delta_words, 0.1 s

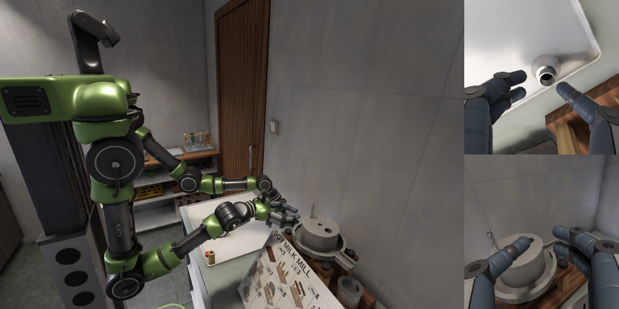R 213 472 635, 98 10 -15, -15 2 -99, 27, tips 0 -23 145, 12 22 146, -12 21 146. L 212 718 888, 0 100 1, 96 0 -29, 36, tips 0 27 146, 12 -26 147, -12 -26 147. Base. Camera 805, 0 36 93, 100 1 0

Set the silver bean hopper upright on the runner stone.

R down 2 near 2 tipaway 0 open 1t500499500i500499500m500500500 L right 9 down 5 near 9 tipnear 1 cw 1 open 1t500500500i500500500m500500500 B500500500
